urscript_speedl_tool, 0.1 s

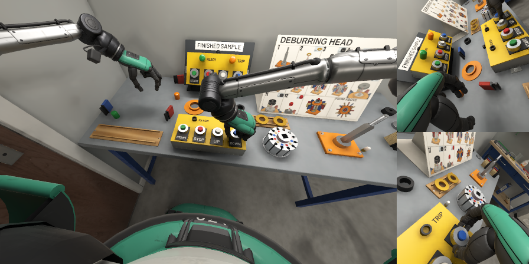R 127 391 263, 0 100 1, 100 0 4, 31, tips 14 23 124, 23 70 125, 6 69 125, -10 43 56, -22 42 51. L -206 331 453, -1 100 0, -97 -1 -23, 46, tips 15 -16 124, 24 -77 126, 6 -77 126, -10 -40 66, -21 -39 60. Base. Head 9 49. Camera 465, -1 82 57, 100 2 0

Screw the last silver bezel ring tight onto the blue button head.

speedl(in_tool([-0.005, -0.005, -0.001, 0.02, -0.01, -0.03]), a=5) # right
rq_move(213) # right
set_thumb([-0.023, -0.084, 0.020]) # right
set_index([0.004, 0.049, 0.007]) # right
set_middle([0.004, 0.043, 0.014]) # right
set_ring([0.000, 0.000, 0.000]) # right
set_little([0.000, 0.000, 0.000]) # right
speedl(in_tool([0.000, 0.000, 0.000, 0.00, 0.00, 0.00]), a=5) # left
rq_move(133) # left
set_thumb([0.000, 0.000, 0.000]) # left
set_index([0.000, 0.000, 0.000]) # left
set_middle([0.000, 0.000, 0.000]) # left
set_ring([0.000, 0.000, 0.000]) # left
set_little([0.000, 0.000, 0.000]) # left
set_base([0.000, 0.000, 0.00])
set_head([0.00, 0.00])
